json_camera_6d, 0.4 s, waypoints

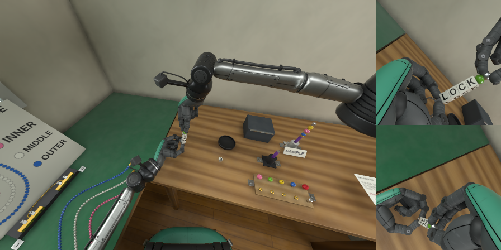R -9 12 456, -1 93 37, -31 -35 88, 2, tips 16 38 124, 24 55 125, 6 55 125, -10 42 56, -22 42 51. L -13 74 517, 97 -19 18, 26 69 -67, 0, tips 17 -36 106, 19 -55 108, 6 -45 64, -10 -43 57, -22 -42 51. Base. Head 0 38. Camera 1281, 0 -69 -72
{"right": {"position": [-0.009, 0.012, 0.456], "rotation": [-0.952, 0.107, -0.287, -0.306, -0.354, 0.884], "gripper": 0.002, "thumb": [0.016, 0.038, 0.124], "index": [0.024, 0.055, 0.125], "middle": [0.006, 0.055, 0.125], "ring": [-0.010, 0.042, 0.056], "little": [-0.022, 0.042, 0.051]}, "left": {"position": [-0.013, 0.074, 0.517], "rotation": [-0.002, -0.697, -0.717, 0.260, 0.692, -0.673], "gripper": 0.000, "thumb": [0.017, -0.036, 0.106], "index": [0.019, -0.055, 0.108], "middle": [0.006, -0.045, 0.064], "ring": [-0.010, -0.043, 0.057], "little": [-0.022, -0.042, 0.051]}, "base": [0.000, 0.000, 0.000], "head": [0.001, 0.663]}

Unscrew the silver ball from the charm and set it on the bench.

{"right": {"position": [-0.009, 0.014, 0.454], "rotation": [-0.459, 0.591, -0.663, -0.853, -0.083, 0.515], "gripper": 0.000, "thumb": [0.015, 0.048, 0.121], "index": [0.023, 0.048, 0.123], "middle": [0.006, 0.053, 0.123], "ring": [-0.011, 0.043, 0.056], "little": [-0.022, 0.042, 0.051]}, "left": {"position": [-0.013, 0.074, 0.517], "rotation": [-0.002, -0.697, -0.717, 0.260, 0.692, -0.673], "gripper": 0.000, "thumb": [0.018, -0.045, 0.101], "index": [0.020, -0.047, 0.104], "middle": [0.006, -0.045, 0.062], "ring": [-0.010, -0.043, 0.056], "little": [-0.022, -0.042, 0.051]}, "base": [0.000, 0.000, 0.000], "head": [0.002, 0.663]}
